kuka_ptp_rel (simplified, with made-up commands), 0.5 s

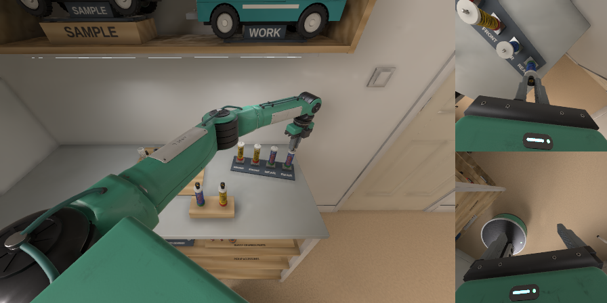R joints 11 78 -16 126 -102 93 -142, 413 -429 145, 0 0 -100, 0 -100 0, 110. L joints 84 6 -83 38 82 -89 -90, 796 88 161, 0 0 -100, 85 -53 0, 15. Torso joints 662. Base. Head 31 41. Camera 128 41 660, 64 38 -66, 51 -86 0

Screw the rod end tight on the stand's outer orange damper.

R: PTP_REL {A1 0.18, A2 0.03, A3 0.07, A4 0.04, A5 0.18, A6 0.20, A7 0.03}
L: PTP_REL {A1 0.79, A2 0.07, A3 -2.08, A4 -0.05, A5 2.18, A6 0.62, A7 -39.14}
L: GRIP(30.4)
SET_torso({t1 -1.6})
